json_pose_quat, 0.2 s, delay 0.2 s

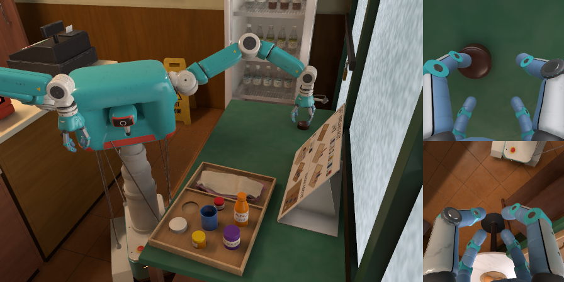R 329 -164 221, 0 -1 -100, 54 84 -1, 32, tips 0 -22 123, 23 0 123, 0 23 123, -23 0 123. L 170 797 68, -1 0 -100, 99 13 -1, 77, tips 0 45 123, 45 0 123, 0 -45 123, -45 0 123. Base. Camera 1353 46 841, -81 21 -55, 27 96 -3
{"right": {"position": [0.329, -0.164, 0.221], "rotation": [0.002, 0.282, 0.959, -0.003], "gripper": 0.032, "thumb": [0.000, -0.022, 0.123], "index": [0.023, 0.000, 0.123], "middle": [0.000, 0.023, 0.123], "ring": [-0.023, 0.000, 0.123]}, "left": {"position": [0.170, 0.797, 0.068], "rotation": [0.002, -0.660, -0.752, 0.003], "gripper": 0.077, "thumb": [0.000, 0.045, 0.123], "index": [0.045, 0.000, 0.123], "middle": [0.000, -0.045, 0.123], "ring": [-0.045, 0.000, 0.123]}, "base": [0.000, 0.000, 0.000]}

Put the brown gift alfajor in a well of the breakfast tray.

{"right": {"index": [0.023, 0.000, 0.124]}, "left": {"position": [0.153, 0.823, 0.066], "rotation": [0.004, -0.660, -0.751, 0.002], "thumb": [0.000, 0.046, 0.123], "ring": [-0.046, 0.000, 0.123]}}
